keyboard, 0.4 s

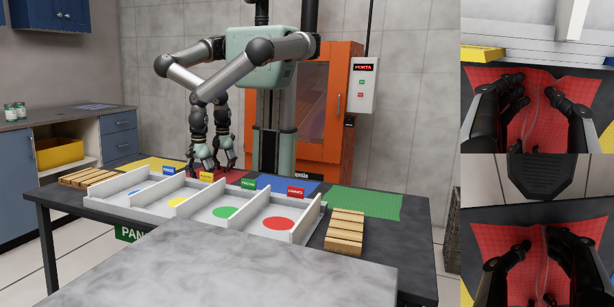R -29 449 1519, 1 100 0, 89 -1 -45, 28, tips 0 -19 145, 23 23 147, 0 26 148, -23 25 147. L -118 450 1360, 1 100 0, -90 1 44, 32, tips 0 21 145, 23 -29 147, 0 -28 146, -23 -18 147. Base. Camera 460, 0 25 97, 100 -1 0

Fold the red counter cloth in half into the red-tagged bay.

R> x9 thumb 0 5 0 index 0 -5 0 middle 0 4 -1 ring 0 -5 0 L> x8 thumb 0 -6 0 index 0 -5 0 ring 0 7 0
